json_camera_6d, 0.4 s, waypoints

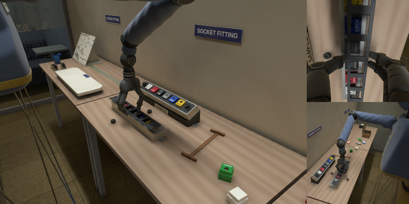R -113 35 1186, 3 90 43, -83 26 -50, 56, tips 0 -40 176, 15 39 178, -15 39 178. Base. Camera 1396, -4 -90 -43
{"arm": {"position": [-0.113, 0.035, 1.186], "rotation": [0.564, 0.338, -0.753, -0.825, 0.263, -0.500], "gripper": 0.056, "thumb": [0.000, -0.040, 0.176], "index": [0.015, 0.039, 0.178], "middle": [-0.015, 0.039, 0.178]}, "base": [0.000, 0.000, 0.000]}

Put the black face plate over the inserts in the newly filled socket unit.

{"arm": {"position": [-0.095, 0.036, 1.197], "rotation": [0.564, 0.338, -0.754, -0.825, 0.269, -0.496], "gripper": 0.041, "thumb": [0.000, -0.029, 0.174], "index": [0.015, 0.030, 0.177], "middle": [-0.015, 0.031, 0.177]}, "base": [0.000, 0.000, 0.000]}
